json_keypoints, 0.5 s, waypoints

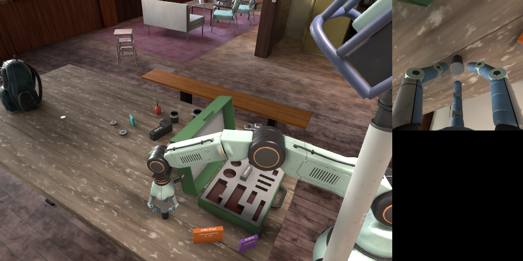R 334 593 74, 0 1 -100, -95 32 0, 41, tips 0 -29 147, 25 14 147, -25 14 147. Base. Camera -299 671 921, 76 -25 -60, -30 -95 1
{"arm": {"points": [334.1, 591.7, 193.5, 363.0, 582.8, 73.5, 305.2, 602.3, 73.6], "thumb": [0.0, -28.7, 146.6], "index": [24.5, 14.3, 146.9], "middle": [-24.6, 14.1, 147.0]}, "base": [0.0, 0.0, 0.000]}

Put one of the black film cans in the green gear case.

{"arm": {"points": [335.0, 592.1, 169.2, 364.4, 582.9, 49.4, 307.3, 602.1, 49.1], "index": [24.5, 14.2, 146.9], "middle": [-24.6, 14.0, 147.0]}}
